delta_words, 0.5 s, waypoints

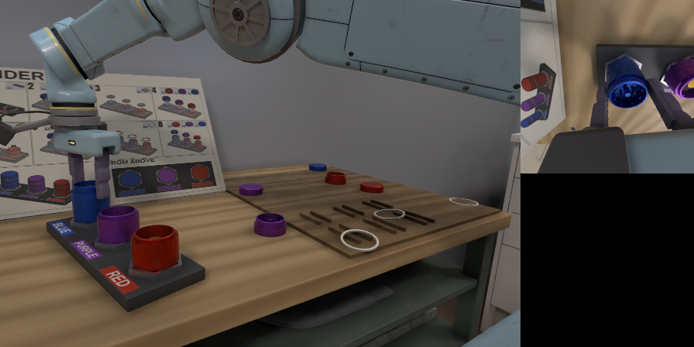R -278 136 512, -1 100 0, 85 0 -52, 51. Base. Camera 206, 1 21 98, 100 -2 0

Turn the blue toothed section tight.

R right 10 down 1 away 10 cw 32 close 9 B500500500
